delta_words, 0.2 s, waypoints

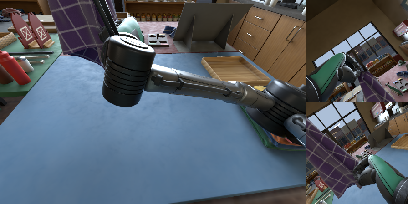R -112 107 335, -74 26 62, 61 -12 78, 0, tips 15 43 122, 21 53 125, 5 53 124, -13 49 122, -28 52 110. L -173 -204 379, 10 58 81, -6 81 -58, 0, tips 16 -45 122, 21 -56 125, 4 -55 124, -12 -52 122, -28 -53 109. Base. Head -6 30. Camera 378, 2 71 71, 100 -3 0

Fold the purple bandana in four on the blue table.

R right 18 up 6 away 1 tipaway 1 tipright 5 open 1t502509496i499492497m500498499r500500500l500499500 L left 7 down 3 near 2 tipnear 1 ccw 1 open 1t501490496i499508497m500501499r500500500l500500500
